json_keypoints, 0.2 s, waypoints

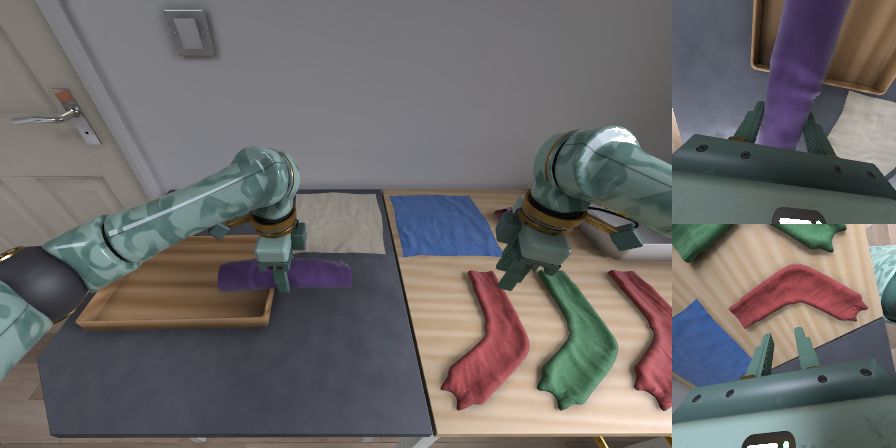R 473 -286 135, 1 0 -100, -94 33 -1, 30. L 509 94 93, 0 -1 -100, 100 -1 0, 52. Base. Head 0 42. Camera 192 0 501, 74 0 -67, 0 -100 0
{"right": {"points": [472.1, -286.2, 255.3, 497.1, -294.6, 135.5, 449.7, -278.1, 135.0]}, "left": {"points": [509.2, 94.5, 213.3, 545.2, 93.4, 93.3, 473.2, 93.8, 93.2]}, "base": [0.0, 0.0, 0.000], "head": [-0.002, 0.733]}

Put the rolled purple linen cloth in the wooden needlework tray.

{"right": {"points": [472.1, -286.2, 255.2, 497.1, -294.6, 135.5, 449.6, -278.1, 135.0]}, "left": {"points": [508.6, 124.6, 213.9, 541.5, 124.2, 93.7, 474.2, 124.6, 94.1]}, "base": [0.0, -0.2, 0.000]}
